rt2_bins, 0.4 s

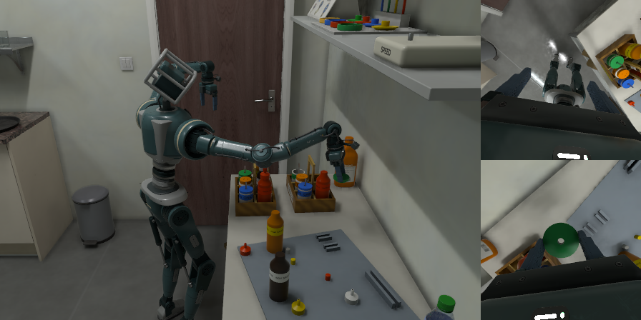R 470 -697 265, 14 -23 -96, -86 -51 0, 64. L 334 114 415, 0 0 -100, 0 -100 0, 110. Base. Camera -734 -1585 982, 55 73 -41, 80 -61 -1

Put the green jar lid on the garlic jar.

0 128 128 128 128 128 128 129 128 128 128 128 128 128 0 132 133 128
